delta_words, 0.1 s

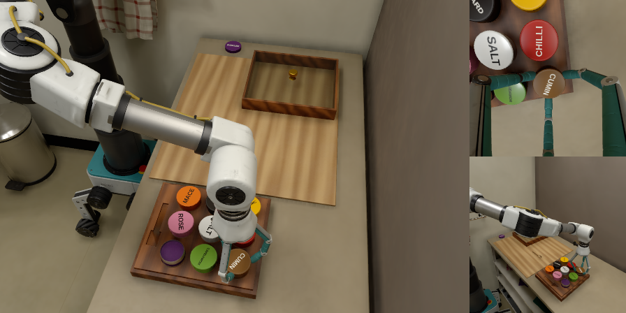R -1 805 366, 2 100 -3, 61 -4 -79, 52, tips 0 -30 197, 29 19 198, -28 18 198. Base. Camera 870, 0 78 63, 100 1 0

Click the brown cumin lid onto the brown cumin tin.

R left 1 down 16 away 1 close 15t500542486i438468466m562468466 B500500500
